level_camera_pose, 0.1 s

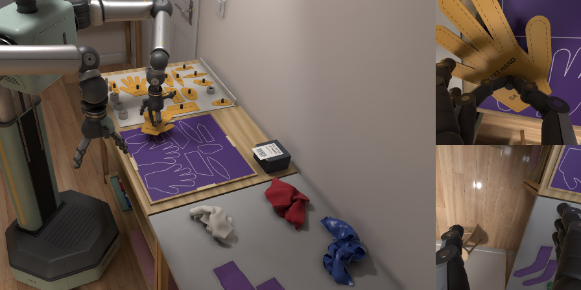R -276 859 962, -1 100 0, 75 0 66, 126, tips 0 -75 145, 23 74 147, 0 74 147, -23 74 147. L -176 1115 1491, -4 100 4, 54 6 -84, 8, tips 0 15 144, 23 -78 145, 0 -10 146, -23 -78 145. Base. Camera 1197, 6 63 77, 100 -10 0
R431715491499600500575500566126t500500500i500500500m500500500r500500500 L456779623496600504554506416008t500500500i500500500m500500500r500500500 B500500500

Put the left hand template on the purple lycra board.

R431714491 L460778608497600504530505405000t500489496m500517492
